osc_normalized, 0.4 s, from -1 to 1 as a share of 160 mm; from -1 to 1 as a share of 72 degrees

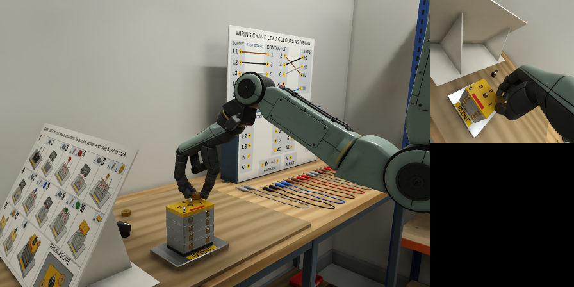R 462 261 141, 0 0 -100, 72 70 0, 16, tips 18 39 148, 31 75 150, 8 74 149, -13 51 68. Base. Camera -262 517 399, 91 -37 -19, -38 -93 2

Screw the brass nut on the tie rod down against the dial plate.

[0.002, 0.007, 0.000, 0.000, -0.002, -0.385, 0.98, 0.007, 0.003, -0.006, 0.000, -0.009, -0.005, 0.000, 0.006, 0.000, 0.000, 0.008, 0.001, 0.000, 0.000, 0.000]
